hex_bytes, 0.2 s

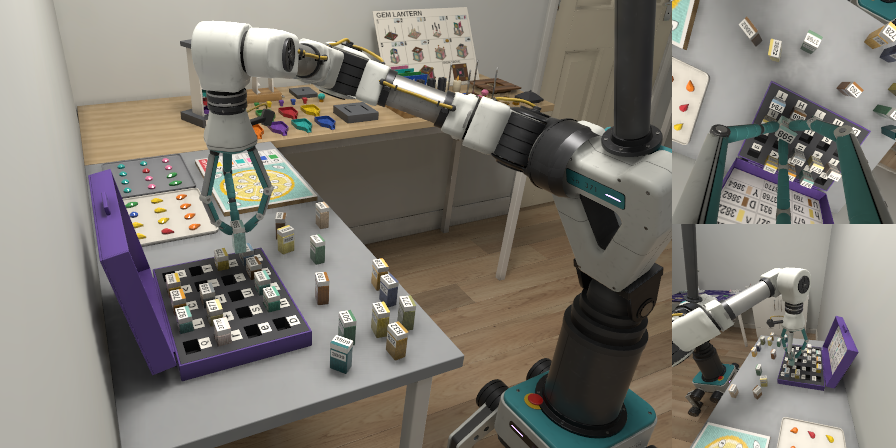R -155 473 826, 1 100 0, 34 0 -94, 18, tips 0 -14 198, 13 7 199, -15 7 199. Base. Camera 594, 1 49 87, 100 -3 0

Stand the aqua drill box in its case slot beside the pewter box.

62C8998037FD80B794FB1800800800800800800800800800800800800
